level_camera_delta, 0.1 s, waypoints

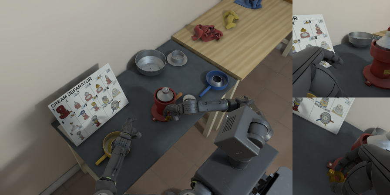R 120 1202 764, -17 98 -13, -59 0 81, 19, tips 13 23 104, 20 55 105, 4 55 105, -8 35 48, -18 35 43. L -47 1153 678, 56 72 41, 46 14 -87, 72, tips 12 3 105, 20 -81 106, 6 -82 106, -9 -34 55, -18 -33 50. Base. Camera 2117, 0 80 60, 100 0 0

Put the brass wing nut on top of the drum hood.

R516444518500499500485t501517495i499492498m500492497r499501499l500500500 L530493540502483493499t500500500i500500500m500500500r500500499l500500500 B500500500
